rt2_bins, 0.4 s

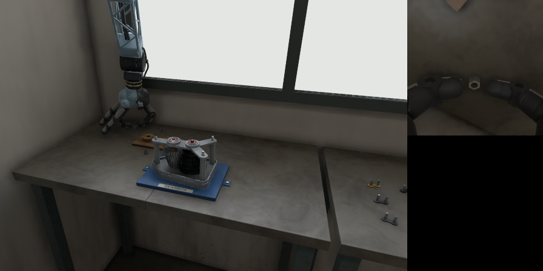R 580 677 10, 0 16 -99, -96 28 4, 24, tips 0 -25 158, 30 123 159, 0 22 160, -30 125 157. Camera 147 -300 463, 57 70 -43, 78 -63 1

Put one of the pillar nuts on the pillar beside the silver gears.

0 128 128 128 128 128 128 235 128 132 128 128 128 128 128 122 128 128 128 128
